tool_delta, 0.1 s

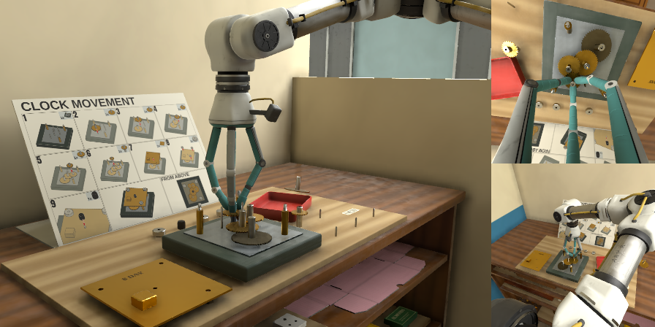R -22 238 813, 0 100 0, -89 0 -46, 7, tips 0 -10 199, 8 5 200, -9 5 199. Base. Camera 320, 0 20 98, 100 0 0

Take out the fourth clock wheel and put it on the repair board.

R500500499500500500493t500506498i492495497m508495497 B500500500
